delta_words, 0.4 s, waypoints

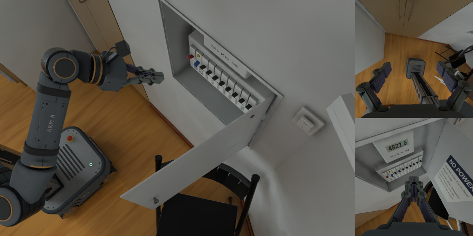R -103 621 354, 76 62 19, 21 4 -98, 0. L -790 588 866, 33 94 9, 77 -21 -60, 106. Camera 1917, -7 93 36, 100 8 0

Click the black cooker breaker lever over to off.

R right 56 down 103 away 34 tipaway 1 ccw 6 tipright 3 open 1 L right 1
